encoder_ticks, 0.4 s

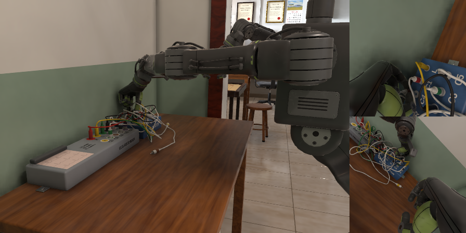R joints 108 79 -86 137 81 -75 46, 374 -252 205, 1 0 -100, 97 25 1, 13, tips 17 27 106, 17 67 108, 6 43 74, -10 40 66, -21 39 60. L joints 87 -11 -94 36 66 -55 26, 662 -94 71, 8 17 -98, -89 45 0, 2, tips 18 -33 107, 19 -55 110, 7 -45 63, -10 -43 55, -22 -42 51. Torso joints 333. Base. Camera 33 881 333, 40 -89 -23, -91 -41 1
3273,2952,1065,3611,2971,1193,2573,13,17,27,106,17,67,108,6,43,74,-10,40,66,-21,39,60,3033,1918,977,2455,2793,1422,2346,2,18,-33,107,19,-55,110,7,-45,63,-10,-43,55,-22,-42,51,333,0,0,2048

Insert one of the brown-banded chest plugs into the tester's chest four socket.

3272,2951,1065,3609,2971,1193,2572,13,17,27,106,18,67,108,6,44,74,-10,40,66,-21,39,60,3012,1910,974,2435,2785,1438,2341,0,20,-55,93,25,-32,91,7,-45,61,-11,-43,56,-22,-42,51,333,0,0,2048
